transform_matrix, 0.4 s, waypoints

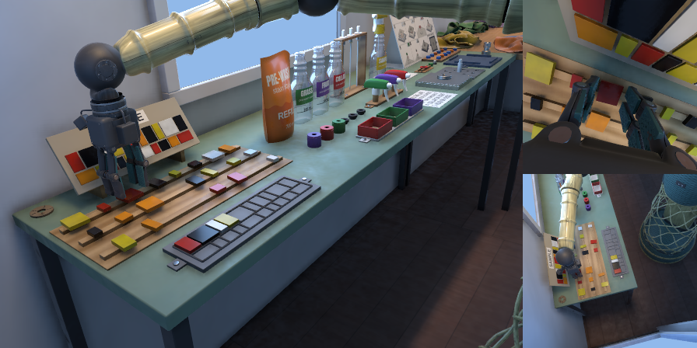R 947 -181 46, 0 0 -100, -54 -84 0, 47. Camera 607 585 414, 8 -90 -43, -100 -5 -7
matrix: 0.841 -0.540 -0.001 0.947 -0.540 -0.841 0.002 -0.181 -0.002 -0.001 -1.000 0.046; gripper: 0.047

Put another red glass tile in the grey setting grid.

matrix: 0.836 -0.548 0.001 0.947 -0.548 -0.836 0.002 -0.181 0.000 -0.002 -1.000 0.032
